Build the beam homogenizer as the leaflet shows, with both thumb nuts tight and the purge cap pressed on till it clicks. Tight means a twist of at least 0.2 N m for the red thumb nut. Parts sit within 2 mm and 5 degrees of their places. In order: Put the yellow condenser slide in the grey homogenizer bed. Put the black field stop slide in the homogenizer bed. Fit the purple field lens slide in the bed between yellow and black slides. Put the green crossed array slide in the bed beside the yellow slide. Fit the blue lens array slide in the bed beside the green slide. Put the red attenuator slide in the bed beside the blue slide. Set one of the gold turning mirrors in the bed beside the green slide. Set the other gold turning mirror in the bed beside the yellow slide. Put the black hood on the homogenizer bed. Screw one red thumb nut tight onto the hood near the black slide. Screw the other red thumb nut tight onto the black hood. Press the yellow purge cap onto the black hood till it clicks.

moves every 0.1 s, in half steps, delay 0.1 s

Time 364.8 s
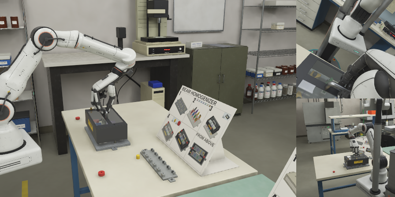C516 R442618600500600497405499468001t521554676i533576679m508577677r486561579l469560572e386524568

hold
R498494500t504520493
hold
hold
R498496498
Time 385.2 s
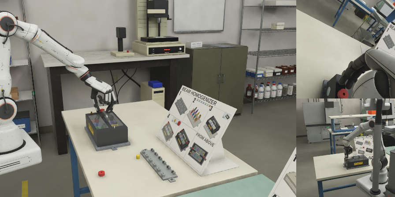C516 R435626631500600500600500503031t519538677i534590679m509590678r486557593l469556584e349508555

R475498490t501502500
R478498468t499500500
R489500455t499499500
R501500452m499492498
R513500461m500493498
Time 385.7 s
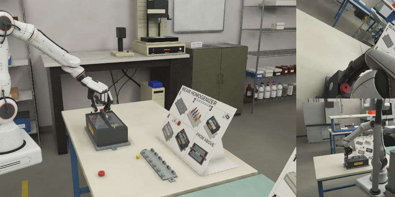C516 R431626630501600500600499503030t522543676i534591678m509597680r486557593l469556584e346507551

R524500478i498494499m500498500
R526500504i499494499m500501500
R520500528i500498499
R507498539i501500500
R495498544t503502500i500501500
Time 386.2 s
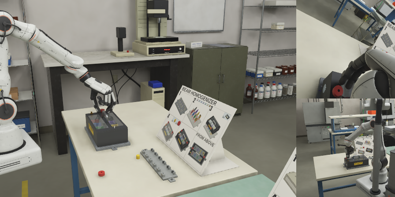C516 R436626627500600500600500503028t519540676i533589678m509590678r486557593l469556584e348507553

R483500535t505506500
R475498516t504506499
R474498492t501502500
R480498469t500499500
R489500455t499499500
